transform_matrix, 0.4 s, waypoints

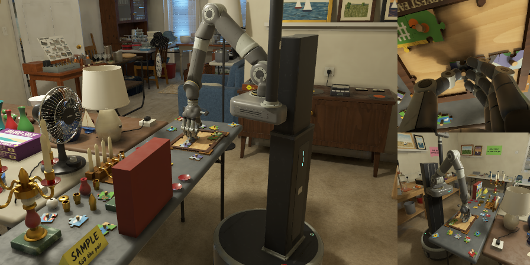R 474 56 41, 0 1 -100, -5 100 1, 9, tips 0 -17 175, 30 14 178, 0 14 178, -30 13 177. Base. Camera -743 1473 722, 60 -72 -34, -77 -63 -2
matrix: -0.999 -0.054 0.003 0.474 -0.054 0.998 0.013 0.056 -0.004 0.012 -1.000 0.041; gripper: 0.009; thumb: 0.000 -0.017 0.175; index: 0.030 0.014 0.178; middle: 0.000 0.014 0.178; ring: -0.030 0.013 0.177
base: 0.000 0.000 0.000

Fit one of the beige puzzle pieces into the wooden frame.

matrix: -0.999 -0.054 0.004 0.475 -0.054 0.998 0.013 0.056 -0.004 0.012 -1.000 0.038; gripper: 0.007; thumb: 0.000 -0.018 0.175; index: 0.030 0.014 0.177; middle: 0.000 0.015 0.178
